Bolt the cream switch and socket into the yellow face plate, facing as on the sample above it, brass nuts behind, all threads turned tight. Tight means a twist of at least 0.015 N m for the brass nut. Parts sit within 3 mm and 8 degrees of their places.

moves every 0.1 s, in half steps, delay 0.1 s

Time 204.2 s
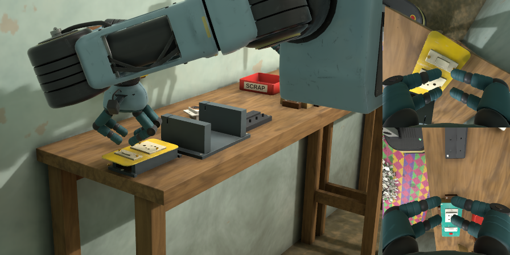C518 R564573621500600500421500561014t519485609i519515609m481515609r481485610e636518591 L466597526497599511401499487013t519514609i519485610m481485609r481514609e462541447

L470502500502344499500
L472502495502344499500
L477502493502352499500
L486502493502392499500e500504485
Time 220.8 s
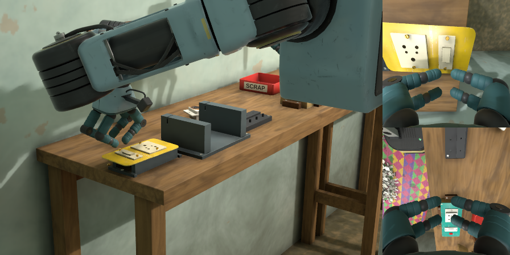C518 R564573621500600500421500561014t519485609i519515609m481515609r481485610e636518591 L460599525490599504451499413013t519514609i519485609m481485609r481514609e463541450

L499512494498454501500
hold
L502504499
hold
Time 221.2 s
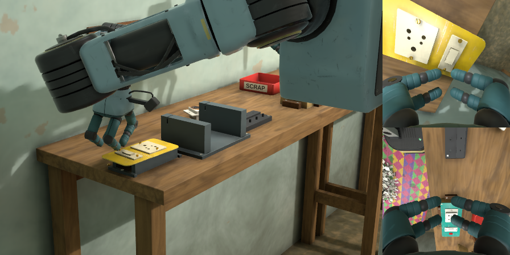C518 R564573621500600500421500561014t519485609i519515609m481515609r481485610e636518591 L459600524489599502469498405013t519514609i519485609m481485609r481514609e463542450

hold
L503502503499500503500t500495500i500504500m500505500r500495500
L503502503
L503502503i500504500
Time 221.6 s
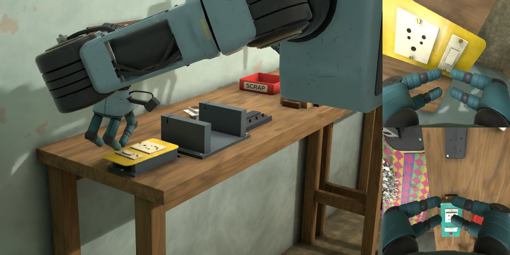C518 R564573621500600500421500561014t519485609i519515609m481515609r481485610e636518591 L459600524488599501469498405006t519510609i519488609m481489609r481511609e463542451

Lt500495500i500504500m500505500r500495500
Lt500495500i500504500m500505500r500495500
Lt500495500i500504500m500505500
Li500504500m500504500r500496500
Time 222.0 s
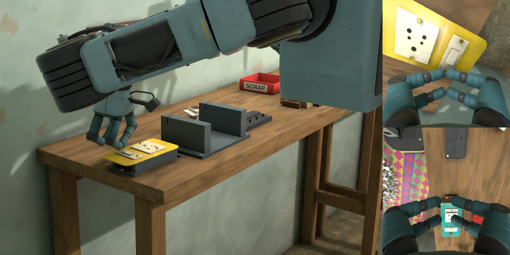C518 R564573621500600500421500561014t519485609i519515609m481515609r481485610e636518591 L459600525488599501469497405000t519506609i519491609m481493609r481507609e463542451

L503502503500508500500i500505500r500497500
L506502508503550497500t500499499i500502499m500502498r500498498
L511502515505598496500t500498499i500502498m500503498r500497498
L516502517507634495500i500502498
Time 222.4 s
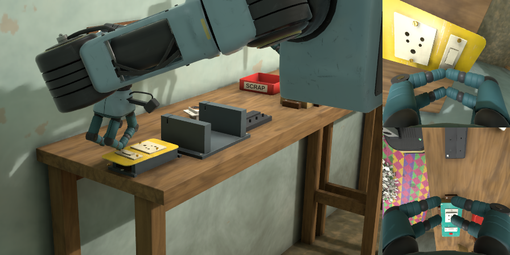C518 R564573621500600500421500561014t519485609i519515609m481515609r481485610e636518591 L460600526490599505449499414000t519505609i519492609m481494609r481506609e463542450

L521502517508650492500m500503498r500497498
L523502514505656491500
L526502508503658492500
L528500503501660493500
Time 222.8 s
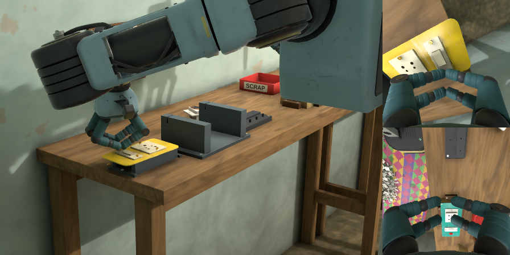C518 R564573621500600500421500561014t519485609i519515609m481515609r481485610e636518591 L464600528504599511400505492000t519505609i519492609m481494609r481506609e462540449

L528500499499660494500
L525500493500662496500i500502498
L523502488499660498500r500498498
L519502483503660501500m500502498
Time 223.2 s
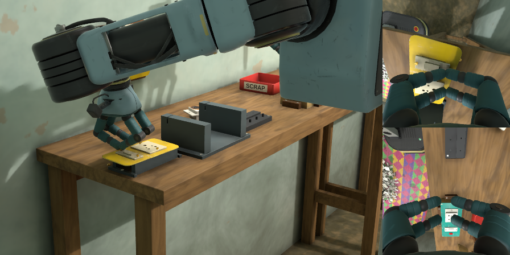C518 R564573621500600500421500561014t519485609i519515609m481515609r481485610e636518591 L467600527512599504424507564000t519505609i519492609m481494609r481506609e462539451

L515502480503660501500
L510500478505660502500
L505500476506660499500
L500502476508660499500
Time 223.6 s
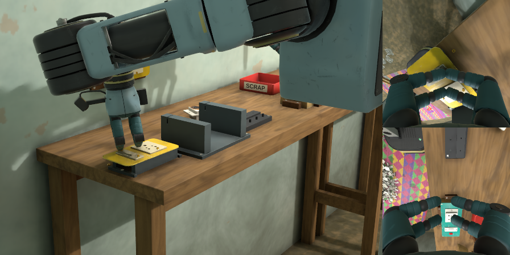C518 R564573621500600500421500561014t519485609i519515609m481515609r481485610e636518591 L469600522511599495513503599000t519505609i519492609m481494609r481506609e462537452

L494500476509660496500t500499499i500501499
L489502479508660494500
L484502483508660492500
L480502489505660491500
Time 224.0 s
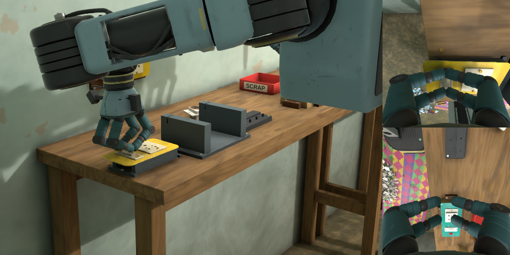C518 R564573621500600500421500561014t519485609i519515609m481515609r481485610e636518591 L467600519508599492585498552000t519505609i519492609m481494609r481506609e461535451

L478500494503660492500r500499499
L478500499499662494500
L477500503498662495500
L480500509498660496500m500501499
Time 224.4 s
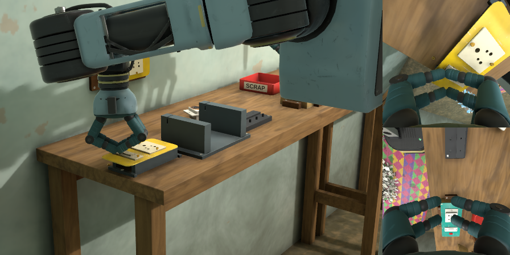C518 R564573621500600500421500561014t519485609i519515609m481515609r481485610e636518591 L463600518503599488597494477000t519505609i519492609m481494609r481507609e461533453

L482500514499652498500
L490502511500610500500
L495502509500564500500
hold
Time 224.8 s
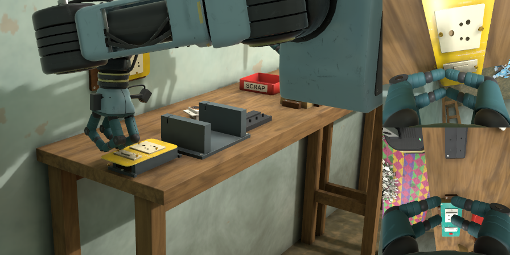C518 R564573621500600500421500561014t519485609i519515609m481515609r481485610e636518591 L460600520495599488560493420000t519505609i519492609m481493609r481507609e461531455

hold
hold
L503500501
hold
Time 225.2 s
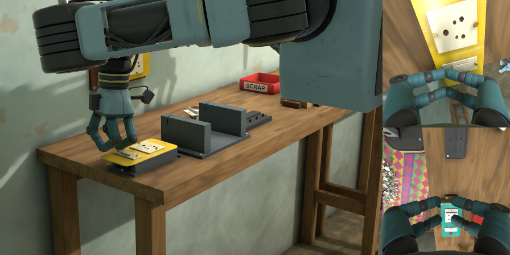C518 R564573621500600500421500561014t519485609i519515609m481515609r481485610e636518591 L460600520495599488558493419000t519505609i519492609m481493609r481507609e461531455

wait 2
L503500501t500500499
L503498501498498501500t500504499i500498499m500497499r500503499
L504492498498484501500t500509500i500494500m500493500r500507500
L505488498500464500500t500510500i500493500m500491500r500509500e493492475
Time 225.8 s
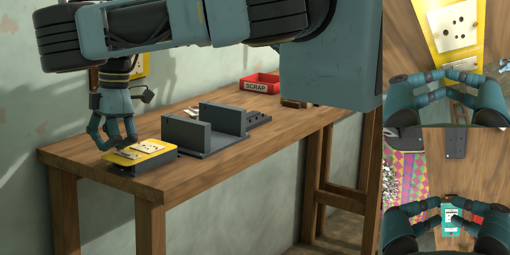C518 R564573621500600500421500561014t519485609i519515609m481515609r481485610e636518591 L460600520495599488560493420002t519508608i519490608m481491608r481509608e461531455

L510490493500426500500m500493501r500507501e493494475
L516494491501390502500
L523498492501366502500t500501500m500499500r500501500
L525500493502354504500t500499500i500501500
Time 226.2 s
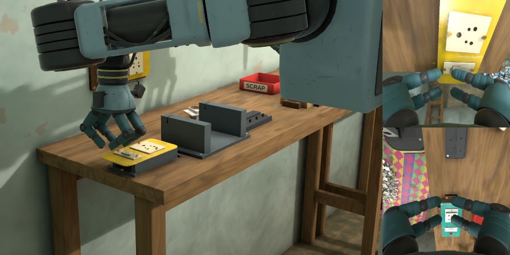C518 R564573621500600500421500561014t519485609i519515609m481515609r481485610e636518591 L462598519501599487591494460015t519515609i519485609m481485609r481515609e460531454

L526502500500350504500i500501500m500501500r500499500
L526502504499348507500
L526502508497348508500
L523500514495346509500
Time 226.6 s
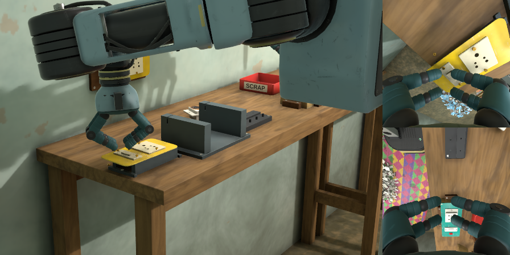C518 R564573621500600500421500561014t519485609i519515609m481515609r481485610e636518591 L467598519508599491586498551013t519514609i519486609m481486609r481514609e460533451

L521502517492346508500
L516500521492348506500
L512502523491348504500
L509502525492348501500
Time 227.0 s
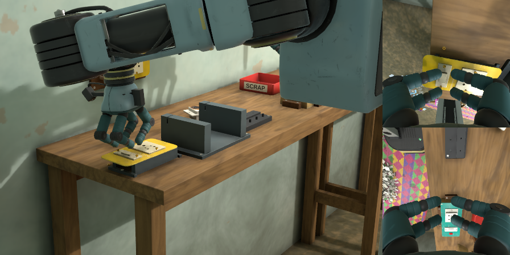C518 R564573621500600500421500561014t519485609i519515609m481515609r481485610e636518591 L469598522510599494529503596013t519514609i519486609m481486609r481514609e461535452

L502502525494346501500
L497502523493346499500
L492500521495348498500
L486500519497348499500
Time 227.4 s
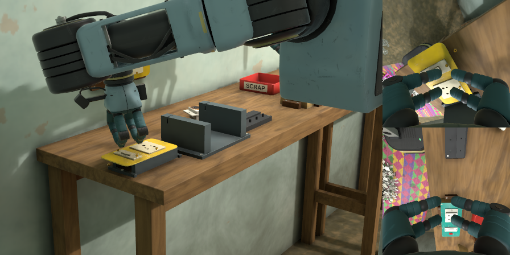C518 R564573621500600500421500561014t519485609i519515609m481515609r481485610e636518591 L468598526513599502439507579013t519514609i519486609m481486609r481514609e462537452

L483500516500348500500e495504459
L481502512501348502500
L480502509502348504500
L479502503501346506500
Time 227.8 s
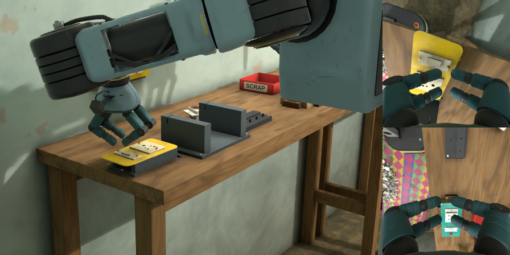C518 R564573621500600500421500561014t519485609i519515609m481515609r481485610e636518591 L464598528506599510400505506012t519514609i519486609m481486609r481514609e462538449

L480500498500346509500
L482500493497346508500
L484502488495348509500
L485502487495354509500
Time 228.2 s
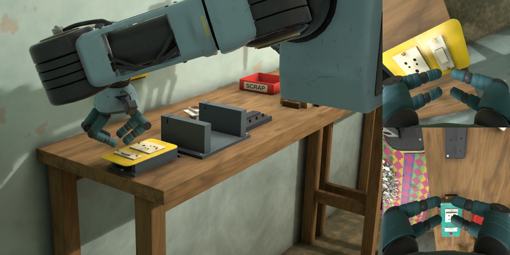C518 R564573621500600500421500561014t519485609i519515609m481515609r481485610e636518591 L461598527494599509423501437012t519514609i519486609m481486609r481514609e462540449

L491508489496382506500
L496512491497418503500
L500512496499454503500
hold
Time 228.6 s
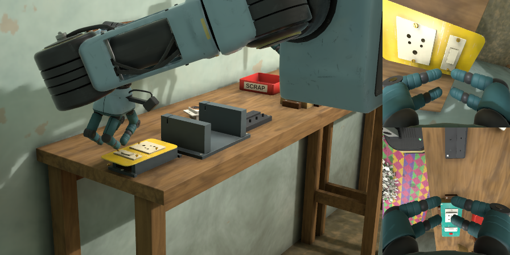C518 R564573621500600500421500561014t519485609i519515609m481515609r481485610e636518591 L459600525489599502466498406012t519514609i519486609m481486609r481514609e463542450

L502504499
hold
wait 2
L500502500497500499500
hold
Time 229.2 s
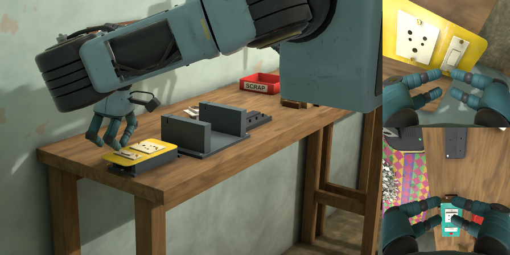C518 R564573621500600500421500561014t519485609i519515609m481515609r481485610e636518591 L459600524488599501469498405012t519514609i519486609m481486609r481514609e463542451

L500502500
L500502500
hold
hold
hold
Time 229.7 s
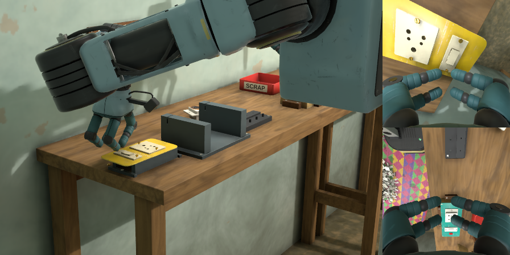C518 R564573621500600500421500561014t519485609i519515609m481515609r481485610e636518591 L459600524489599501469497405012t519514609i519486609m481486609r481514609e463542451

Lt500495500i500505500m500505500r500495500
hold
Lm500505500r500495500
Lt500495500i500505500m500505500r500495500
Lt500495500i500505500m500505500r500495500
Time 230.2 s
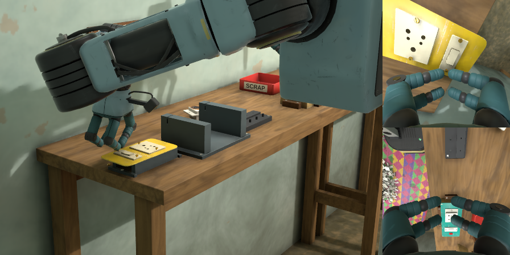C518 R564573621500600500421500561014t519485609i519515609m481515609r481485610e636518591 L459600524488599501469497405003t519510609i519490609m481490609r481510609e463542451

Lm500505500r500495500
L503502501t500499499i500502499m500502498r500498498
L503502501502510499500t500498499i500503498m500504498r500496498
L508502508504550498500r500497498
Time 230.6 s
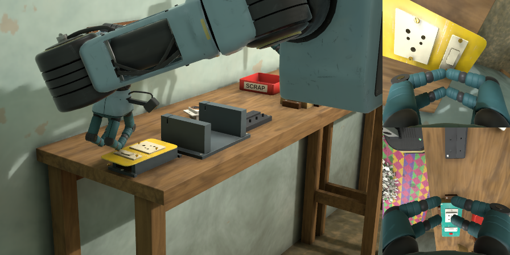C518 R564573621500600500421500561014t519485609i519515609m481515609r481485610e636518591 L459600524489599501469497405000t519506609i519493609m481493609r481507609e463542451

L510502513507598495500m500503498e489484461
L516502517507634495500
L521502517508650492500r500497498
L523500514505656491500
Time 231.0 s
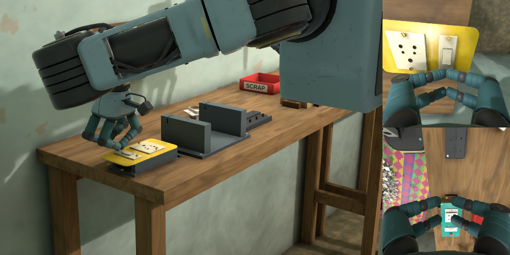C518 R564573621500600500421500561014t519485609i519515609m481515609r481485610e636518591 L460600526494599508426501433000t519506609i519493609m481494609r481506609e462540448

L526500510503658492500r500498498
L528500503501660493500t500499499m500502498
L528502499501660493500
L527502492500660496500
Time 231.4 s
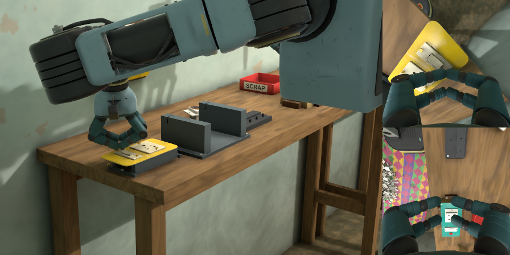C518 R564573621500600500421500561014t519485609i519515609m481515609r481485610e636518591 L465600527508599509403506525000t519506609i519493609m481494609r481506609e462539449

L523502488501660497500
L519500483503660501500
L515500480503660501500i500502498
L510502478505660502500t500499499
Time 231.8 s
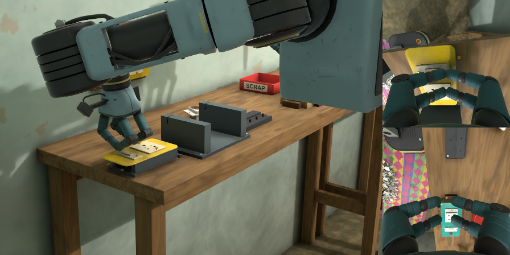C518 R564573621500600500421500561014t519485609i519515609m481515609r481485610e636518591 L468600524513599500459506591000t519506609i519493609m481494609r481506609e462537452

L505502476507660501500i500502499m500502499
L499502477508660499500
L494502476509660496500m500501499r500499499
L489500481508660494500
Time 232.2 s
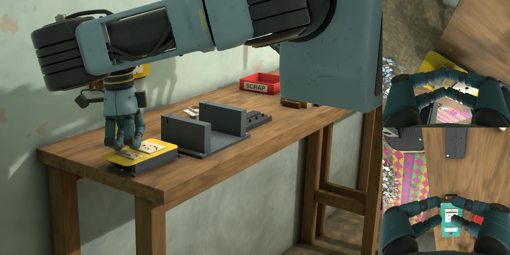C518 R564573621500600500421500561014t519485609i519515609m481515609r481485610e636518591 L468600521510599494534502594000t519506608i519493609m481494609r481506609e461535451

L484500483508660492500t500500499
L482502488505660491500
L479502492502660490500i500501499
L478502499501662493500
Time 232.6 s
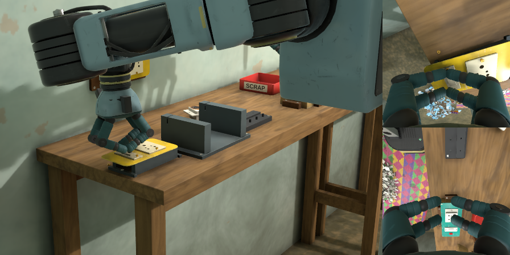C518 R564573621500600500421500561014t519485609i519515609m481515609r481485610e636518591 L465600518507599490598496522000t519507608i519493609m481493609r481507609e461533451

L477500503499662494500t500499500
L479500511498660496500i500501499
L482500514497652499500e496482495
L488500512500610500500e494482492
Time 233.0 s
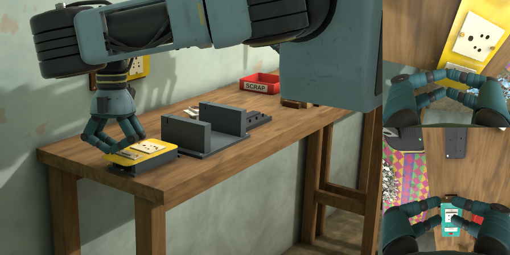C518 R564573621500600500421500561014t519485609i519515609m481515609r481485610e636518591 L461600519499599487578493438000t519507609i519493609m481493609r481507609e461531454

L494502507500564500500i500502499
hold
hold
L503500501r500498499
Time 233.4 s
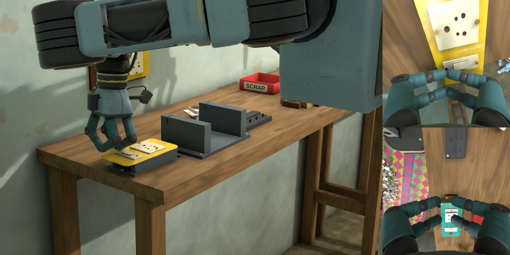C518 R564573621500600500421500561014t519485609i519515609m481515609r481485610e636518591 L460600519495599488559493419000t519507609i519493609m481493609r481507609e460530455

hold
hold
Lt500501499i500499499m500499499r500501499
L503500501t500505500i500495500m500495500r500506500
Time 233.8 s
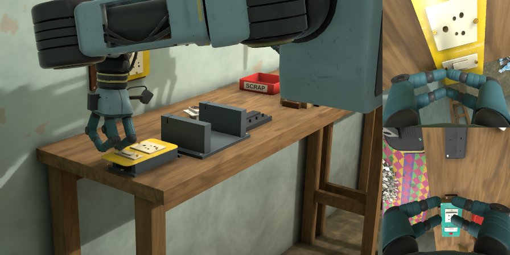C518 R564573621500600500421500561014t519485609i519515609m481515609r481485610e636518591 L460600519495599488558493419000t519507609i519493609m481493609r481507609e460530454

Lt500508500i500492500m500492500r500509500
Lt500507501
hold
L503500501500498500500r500502500
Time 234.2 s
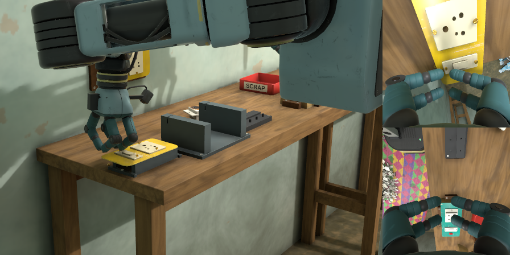C518 R564573621500600500421500561014t519485609i519515609m481515609r481485610e636518591 L460600519495599488558493419012t519514609i519486609m481486609r481515609e460530454

L504494500500484500500r500500501
L507490497498464501500r500499500
L513490494498426501500
L518494490500390500500
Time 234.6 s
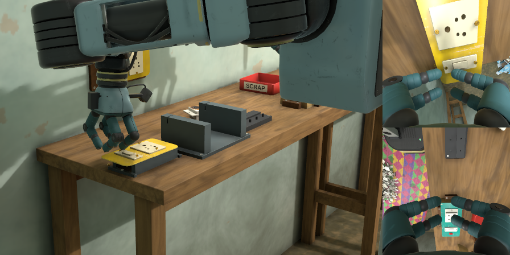C518 R564573621500600500421500561014t519485609i519515609m481515609r481485610e636518591 L460599519497599487572493431013t519515609i519485609m481485609r481515609e460529454

L520498491501366502500
L524500494502354504500
L525502498501350506500
L526502504499348507500
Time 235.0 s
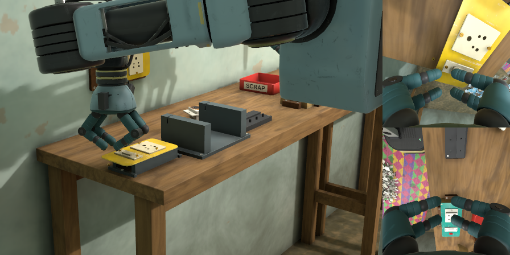C518 R564573621500600500421500561014t519485609i519515609m481515609r481485610e636518591 L463598518505599488599494490013t519515609i519485609m481485609r481514609e460531451

L526502508497348508500
L523500514494346507500
L521500517492346506500
L518500521492348506500
